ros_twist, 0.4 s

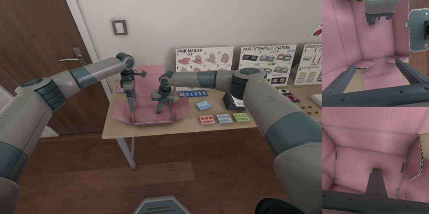R 667 -37 15, 0 21 -98, 1 -98 -21, 0. L 683 111 93, -11 -1 -99, -99 -1 11, 125. Base. Head -5 48. Camera 131 -7 659, 66 -6 -74, -9 -100 0

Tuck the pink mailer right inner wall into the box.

right_twist: {linear: {x: 0.000, y: 0.000, z: 0.000}, angular: {x: 0.00, y: 0.00, z: 0.00}}
right_gripper: {position: 0.001}
left_twist: {linear: {x: -0.044, y: -0.001, z: -0.027}, angular: {x: 0.01, y: -0.25, z: 0.00}}
left_gripper: {position: 0.124}
cmd_vel: {linear: {x: 0.000, y: 0.000}, angular: {z: 0.000}}
head: {pan: 0.00, tilt: 0.00}
